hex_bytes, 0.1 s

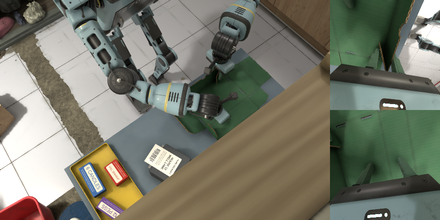R 167 1116 485, 34 91 26, 60 0 -80, 70. L 160 1088 650, 0 100 1, -60 -1 80, 32. Base. Camera 1914, -5 91 41, 100 6 0

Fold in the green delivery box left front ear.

8008008008008008005C77ED7F47D67FA8007F582A800800800
